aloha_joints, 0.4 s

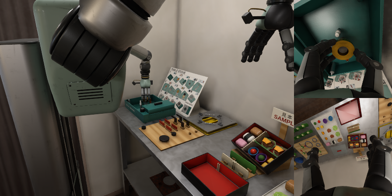R joints 140 13 -127 88 -71 49 67, 550 -103 1334, 0 0 -100, 0 100 0, 126, tips 0 -75 145, 23 74 147, 0 74 147, -23 74 147. L joints 77 83 -108 59 -63 15 -28, 340 737 943, -2 -2 -100, 13 99 -2, 51, tips 0 35 144, 23 -24 147, 0 -34 146, -23 -25 146. Torso joints 888. Base. Camera 99 -581 1432, 18 92 -34, 98 -20 -3
[1.337, 1.445, -1.890, 1.026, -1.092, 0.256, -0.483, 0.41, 0.000, 0.035, 0.144, 0.023, -0.024, 0.147, 0.000, -0.034, 0.146, -0.023, -0.025, 0.146, 2.445, 0.231, -2.208, 1.531, -1.243, 0.856, 1.163, 1.00, 0.000, -0.075, 0.145, 0.023, 0.074, 0.147, 0.000, 0.074, 0.147, -0.023, 0.074, 0.147, 0.888, 0.000, 0.000, 0.000]

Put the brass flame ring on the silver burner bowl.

[1.329, 1.442, -1.892, 1.026, -1.082, 0.259, -0.479, 0.38, 0.000, 0.035, 0.144, 0.023, -0.024, 0.147, 0.000, -0.034, 0.146, -0.023, -0.025, 0.146, 2.445, 0.231, -2.208, 1.532, -1.243, 0.856, 1.163, 1.00, 0.000, -0.075, 0.145, 0.023, 0.074, 0.147, 0.000, 0.074, 0.147, -0.023, 0.074, 0.147, 0.888, 0.000, 0.000, 0.000]
